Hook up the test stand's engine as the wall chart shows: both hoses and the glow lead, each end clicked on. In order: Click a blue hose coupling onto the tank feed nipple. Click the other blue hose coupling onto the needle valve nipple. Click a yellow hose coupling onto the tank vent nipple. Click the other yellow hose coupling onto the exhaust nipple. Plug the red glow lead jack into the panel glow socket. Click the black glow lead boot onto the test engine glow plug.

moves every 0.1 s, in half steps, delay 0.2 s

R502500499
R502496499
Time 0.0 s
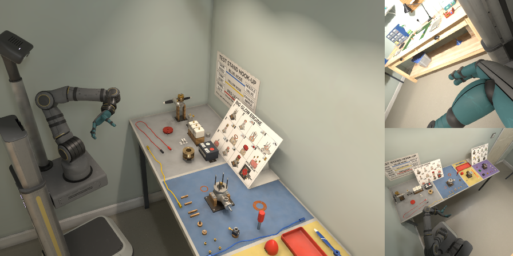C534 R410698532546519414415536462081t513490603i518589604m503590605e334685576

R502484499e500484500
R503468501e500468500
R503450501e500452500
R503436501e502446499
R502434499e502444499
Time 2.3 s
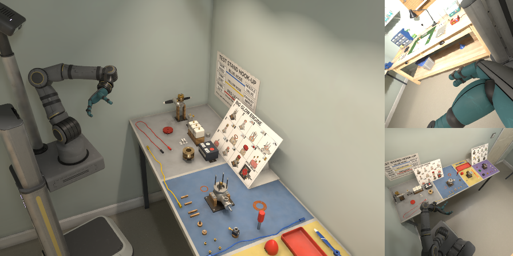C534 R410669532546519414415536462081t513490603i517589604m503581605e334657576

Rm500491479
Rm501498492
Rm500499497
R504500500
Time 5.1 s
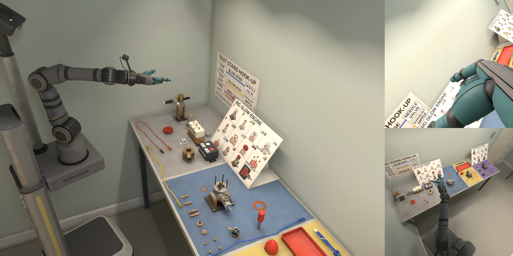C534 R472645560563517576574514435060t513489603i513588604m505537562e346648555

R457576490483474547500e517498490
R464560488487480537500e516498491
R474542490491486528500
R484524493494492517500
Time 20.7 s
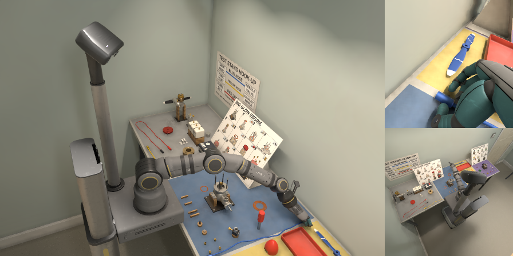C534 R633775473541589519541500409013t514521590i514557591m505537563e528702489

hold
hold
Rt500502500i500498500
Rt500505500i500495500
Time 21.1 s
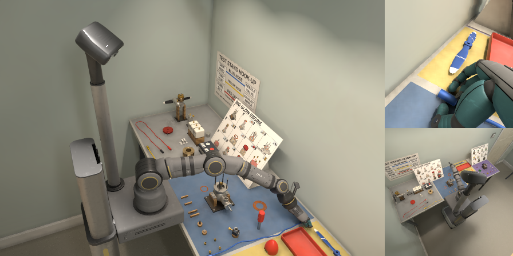C534 R633776473541589519541500409013t514521590i514557591m505536562e529705488

hold
Ri500495500
Ri501495500
Rt500501500
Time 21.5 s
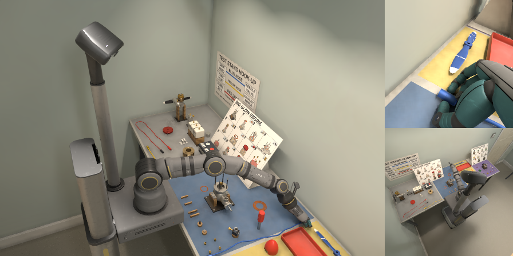C534 R633777473541589519541500409007t514525590i515553591m505536562e529705488

Rt500502500
Ri500501500
Rt500503500
Rt501500499i500498499
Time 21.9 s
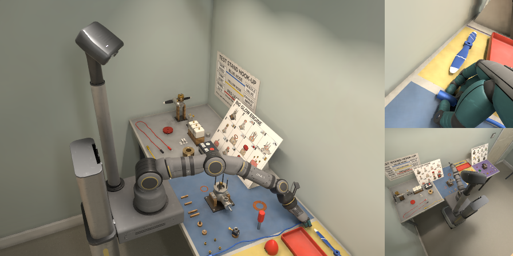C534 R633777473541589519541500409003t514527590i515550592m505536562e529705488

Rt501502498i501495498m500500498
Rt501504497i501493497m500500497
hold
Rt500505498i500495498m500500497
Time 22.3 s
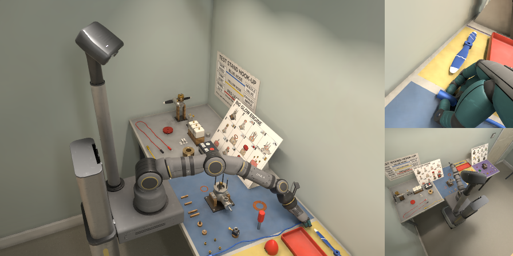C534 R633777474541589519541500409002t515528590i516549591m505537561e529705488

Rm500500497
Ri501495498
Rt501505498m500500497
hold
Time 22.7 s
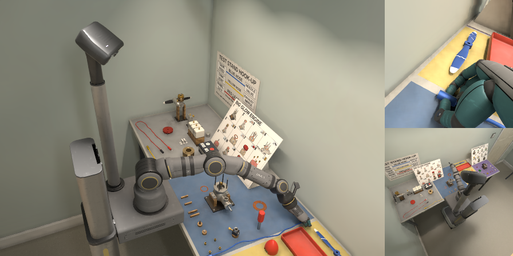C534 R633777474541589519541500409001t515528589i515548591m505537558e529705488

hold
Rt501512495i502489494m500501498
Rt503519489i504482488m500501499
R500494500t503524485i505479484m500501499
R500488500i505478482m500500499
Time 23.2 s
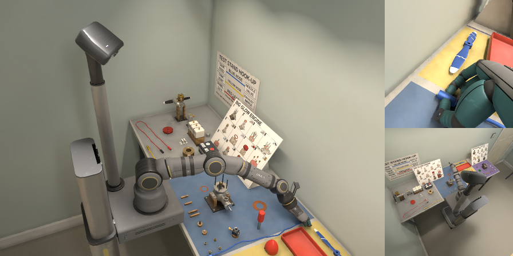C534 R633777473541589519541500409001t515528589i516547591m506537555e529705488

R500480500t504524484
R499476498t504521487i505480485m500500498
R499480498t503517490i504483489
Rt502513493i503486492m500501498
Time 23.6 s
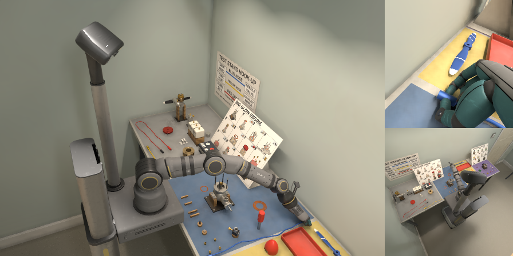C534 R633775474541589519541500409000t514529590i515548592m506538554e528704488

Rt502512494i503488493
R500498500i503488492
hold
Rt502513493i503487492m500500501
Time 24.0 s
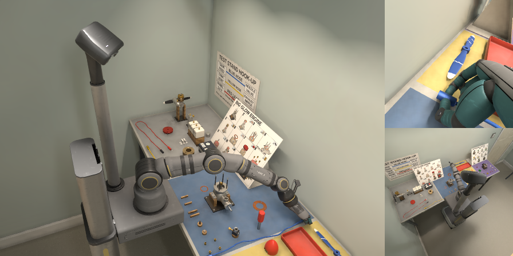C534 R633773473541589519541500409001t514529590i515547592m506538551e528702488

R499484498498500501500
R494462497497498504500t502514492i503486491
R489430492497496506500
R482402489496494509500i503486490
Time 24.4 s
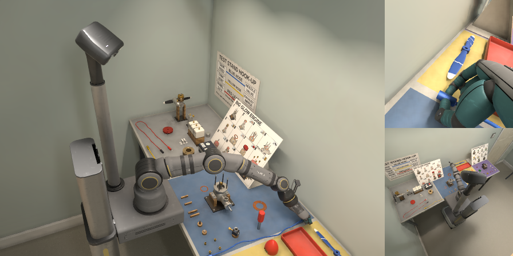C534 R633772473541589519541500409001t514529590i515547592m506538552e528702488

R479382487496492509500t502515491i503485490
R473370485494490510500t502516491i503484489
R467366482495488512500t503519489i504482487e461406471
R457366476493486513500t503521487i504480485e452406467
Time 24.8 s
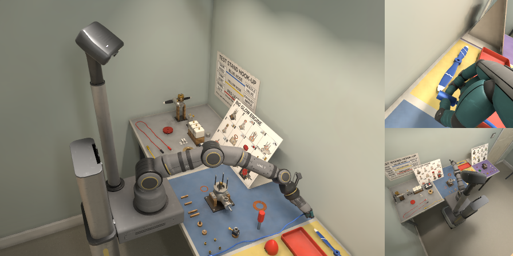C534 R631759472537591518544500410001t514529590i516547592m505538552e526691487

R445372471493482513500t504523484i505479482
R433380467492478514500t504524483i506477481
R423388461491474512500
R414396457491472512500
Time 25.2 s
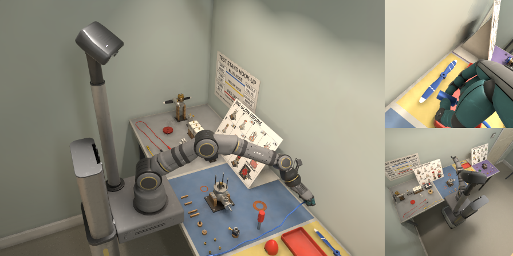C534 R624737469530594517550500414001t514529590i516547592m505538552e518675483

R408402455492470511500
R406404454491470512500
R405408453491470512500
R401412450489468513500
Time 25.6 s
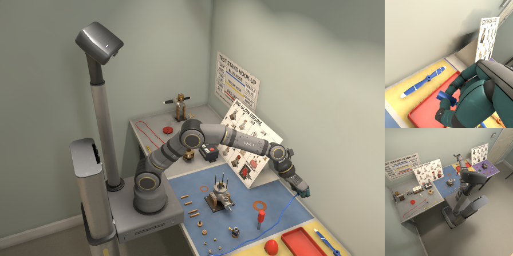C534 R611720462522596517563499422001t514529591i515547592m506538552e505661478

R396420450487468514500
R392428451485468513500
R386436449485468513500
R384444448483466514500
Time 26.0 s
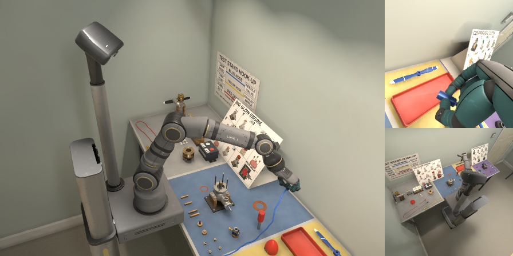C534 R594705454513598514576499435001t514529591i515547592m506538552e489652474

R381452448481466515500
R379458449478466514500
R378460450477466513500
R378458450476466511500
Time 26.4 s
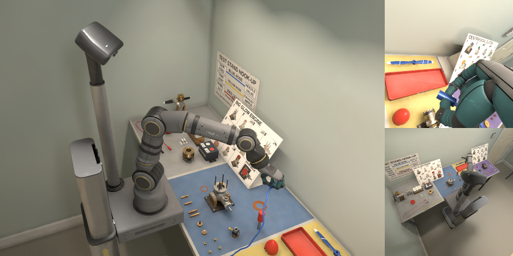C534 R575696446504600506587499450001t514529591i515547592m506538552e474647476

R383450456475466512500
R395438465472466511500
R415422479469466510500
R436406497466466510500
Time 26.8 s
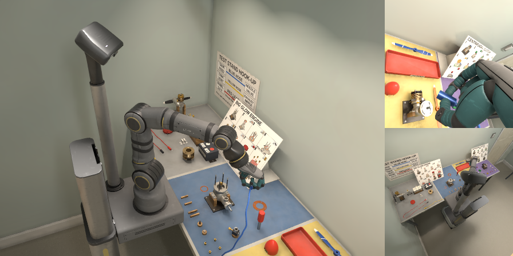C534 R555689437499600492595499468001t514529591i515547592m506538552e459647480

R459390514465466508500
R482380529464468506500e489502509
R497372539465470503500e503500505
R507370544464472502500i506478479
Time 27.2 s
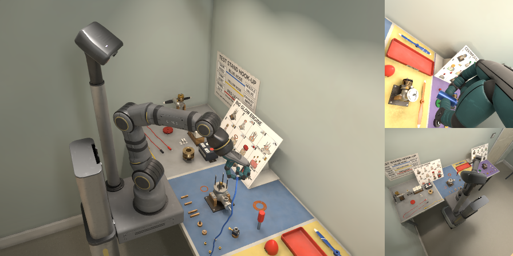C534 R542674435497596474599499487001t514529591i515547592m506538552e450648482

R510374547466474501500
R511384544469476499500
R509404536474480499500t504522485i506479482
R507426528480484497500t504524483i506478480
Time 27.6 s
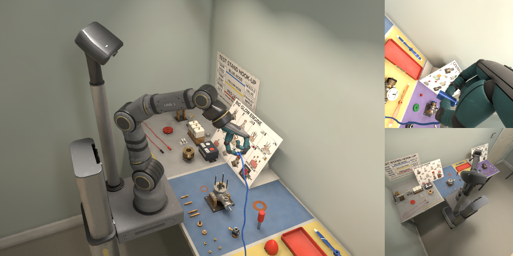C534 R542653441502589455600500504001t514529591i515547592m506538552e451648483

R504450519486488499500t503521486i505480483
R503472510t502517490i504483487m500500499
Rt502513493i503487490
Rt502511494i503488491
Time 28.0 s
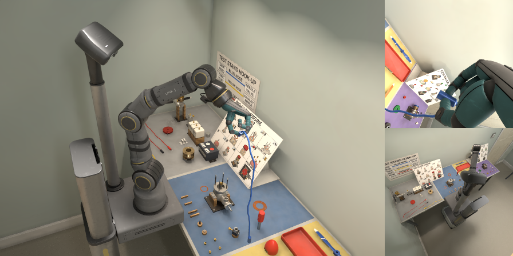C534 R543639446508583445599500514001t515529591i515547592m506538552e455647481

hold
hold
hold
Rm500500501
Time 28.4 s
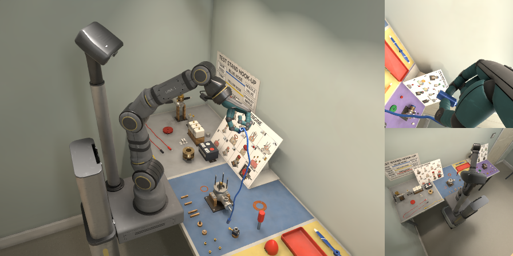C534 R543638447509582443599500515001t515529590i515547592m506538551e455647481

hold
R504500500
hold
hold
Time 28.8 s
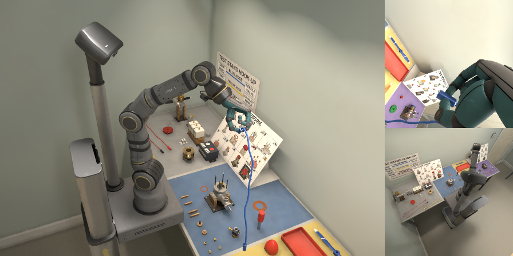C534 R543638447509582443599500515001t515529590i515547592m506538552e455647481

hold
hold
hold
hold
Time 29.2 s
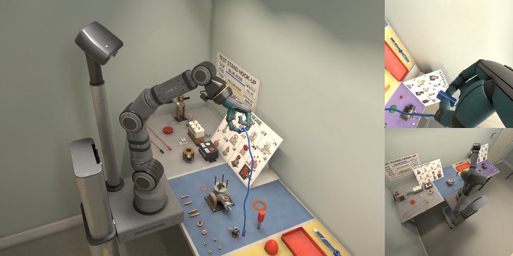C534 R544638447509582443599500515001t515529590i515547592m506538552e456647481

hold
hold
hold
hold
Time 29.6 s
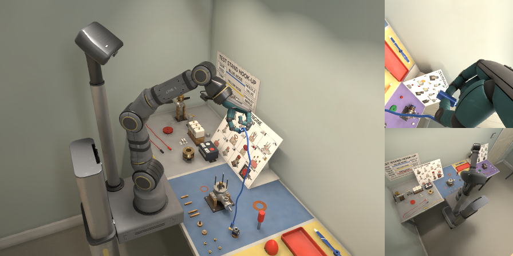C534 R544638447509582443599500515001t515529590i515547592m506538552e456647481

hold
hold
hold
hold
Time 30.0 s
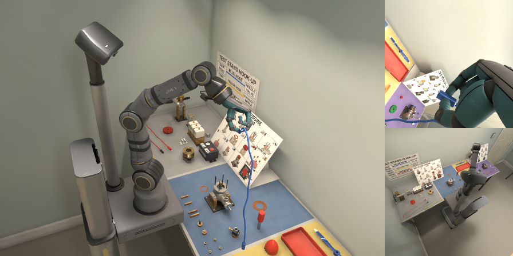C534 R544638447509582443599500515001t515529590i515547592m506538552e456647481

hold
hold
hold
hold
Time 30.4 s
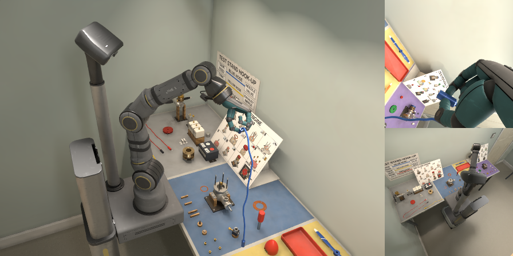C534 R544638447509582443599500515001t515529590i515547592m506538552e456647481

hold
hold
hold
hold
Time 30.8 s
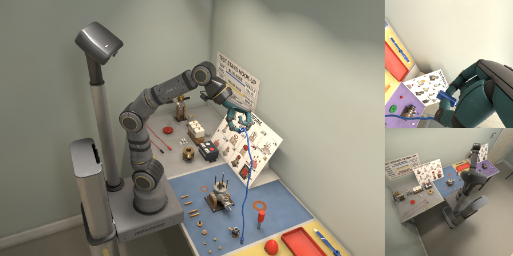C534 R544638447509582443599500515001t515529590i515547592m506538552e456647481

hold
hold
hold
hold
